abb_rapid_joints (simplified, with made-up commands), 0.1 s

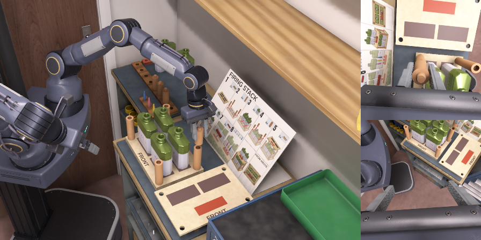R joints -9 -3 -33 81 13 100 -102, 349 -340 439, 10 54 -84, 98 -18 0, 110. L joints -19 60 2 49 -15 68 -26, 644 0 214, 13 -16 -98, -77 -64 0, 29. Torso joints 567. Base. Camera 789 -1114 1300, -14 73 -67, 98 20 1
T_ROB_R: MoveAbsJ [-9.2,-2.7,-33.3,81.2,12.6,100.3,-102.3], v10, fine, tool0;
T_ROB_R: g_MoveTo 110.0;
T_ROB_L: MoveAbsJ [-19.1,59.7,2.2,48.9,-15.4,68.3,-26.4], v10, fine, tool0;
T_ROB_L: g_MoveTo 29.5;
Set_torso [567.4];
Set_base [0.0,0.0,0.0];

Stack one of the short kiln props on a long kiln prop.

T_ROB_L: MoveAbsJ [-18.9,59.7,2.1,51.1,-15.8,65.9,-26.5], v100, fine, tool0;
T_ROB_L: g_MoveTo 24.7;
